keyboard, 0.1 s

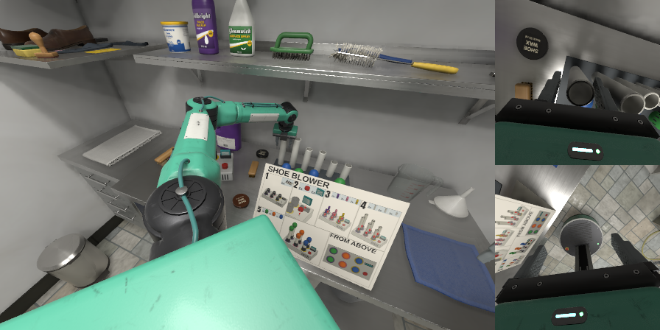R 419 298 66, 0 100 0, 42 0 -91, 110. L 190 514 775, 9 96 28, 96 0 -29, 54. Base. Head 65 40. Camera 656, 0 65 76, 100 0 0

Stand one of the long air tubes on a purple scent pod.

L> x39
